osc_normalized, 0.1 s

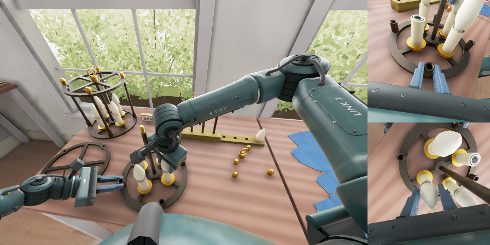R 367 -12 116, 11 9 -99, 77 62 14, 40. L 382 163 33, 15 -85 -50, -98 -18 0, 20. Base. Camera 112 -17 518, 74 -16 -66, -21 -98 0

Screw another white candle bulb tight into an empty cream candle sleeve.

[-0.001, 0.002, 0.000, -0.001, 0.001, 0.254, 0.27, 0.000, 0.000, 0.000, 0.000, 0.000, 0.000, 0.72, 0.000, 0.000, 0.000]
